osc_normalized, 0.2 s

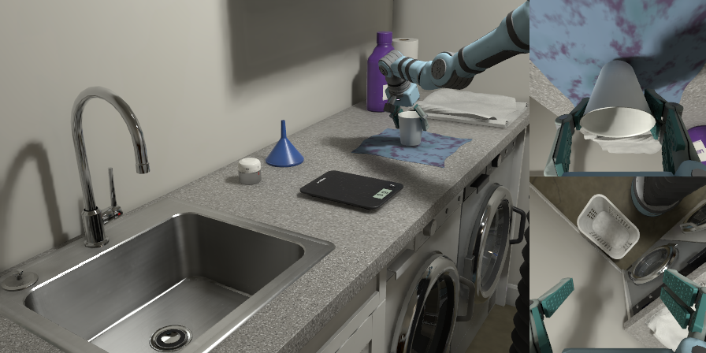R 522 -388 216, 0 0 -100, 0 100 0, 120. L 564 285 71, 28 -41 -87, 82 57 0, 77. Camera -1048 954 580, 92 -12 -36, -14 -99 -5

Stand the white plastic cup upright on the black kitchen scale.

[0.000, 0.000, 0.000, 0.000, 0.000, 0.000, -1.00, -0.106, 0.109, 0.105, 0.000, -0.007, -0.019, -0.25]
